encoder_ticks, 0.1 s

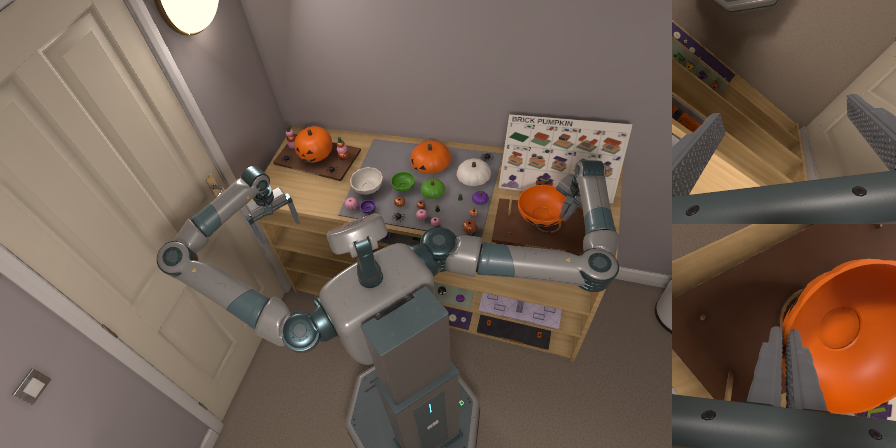R joints 96 138 -86 102 -86 91 -135, 63 -771 112, 16 2 -99, 98 14 17, 5. L joints 113 34 -87 111 -66 97 -101, 507 127 293, 0 0 -100, 0 100 0, 128. Torso joints 674. Base. Camera -650 233 1581, 62 -17 -76, -47 -86 -20
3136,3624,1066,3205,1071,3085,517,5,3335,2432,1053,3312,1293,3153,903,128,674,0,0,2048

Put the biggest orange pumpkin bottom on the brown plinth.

3135,3635,1068,3202,1074,3086,502,0,3335,2432,1053,3312,1293,3153,903,128,674,0,0,2048
